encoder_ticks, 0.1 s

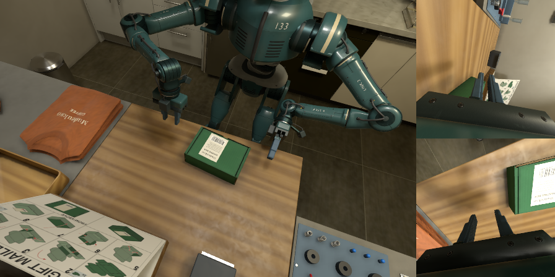R joints 81 44 -79 106 80 -93 60, 469 -180 951, 11 1 -99, -1 100 0, 40. L joints 62 57 -117 137 -32 -89 19, 404 209 891, 95 4 -30, 30 0 95, 11. Torso joints 384. Base. Camera 872 135 1594, -51 -20 -84, -44 90 5
2974,2553,1144,3253,2959,993,2726,40,2755,2699,713,3610,1683,1034,2266,11,384,0,0,2048

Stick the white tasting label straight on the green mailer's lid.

2975,2553,1144,3253,2958,991,2724,40,2754,2699,713,3610,1684,1033,2266,11,384,0,0,2048
